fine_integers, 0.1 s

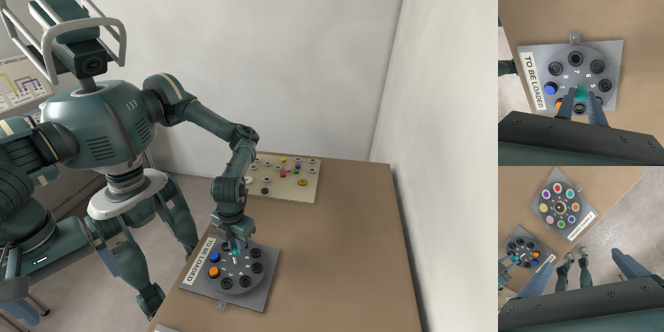R 476 -271 1165, 0 0 -100, -18 -98 0, 110. L 498 55 958, -1 0 -100, 99 12 -1, 24. Base. Camera 866 -233 1542, -58 59 -56, 75 66 -9
47616,-27139,116476,-31269,2766,11,11000,49776,5550,95814,-20842,-23440,92,2366,0,0,0

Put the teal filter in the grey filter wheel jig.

47607,-27156,116453,-31259,2765,15,11000,51104,1081,95009,-20893,-23503,50,1758,-4,14,0
